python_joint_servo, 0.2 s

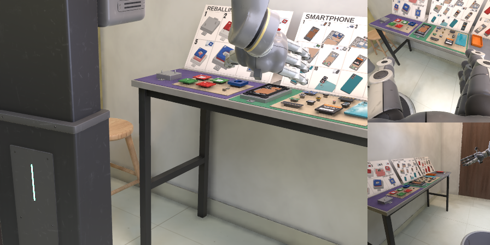R joints 100 50 5 125 51 74 -104, 272 -357 206, 90 14 -42, 16 -99 1, 152, tips 0 -92 176, 30 90 178, 0 90 178, -30 90 178. Torso joints 890. Base. Camera -879 -673 438, 86 40 -31, 43 -90 2
arm.servo_j([1.754, 0.881, 0.095, 2.177, 0.882, 1.284, -1.820])
arm.gripper.move(0.152)
arm.move_thumb(0.000, -0.092, 0.176)
arm.move_index(0.030, 0.090, 0.178)
arm.move_middle(0.000, 0.090, 0.178)
arm.move_ring(-0.030, 0.090, 0.178)
torso.move(0.890)
base.move(0.000, 0.000, 0.000)

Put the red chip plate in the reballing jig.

arm.servo_j([1.756, 0.881, 0.094, 2.176, 0.879, 1.287, -1.821])
base.move(0.056, 0.000, 0.000)
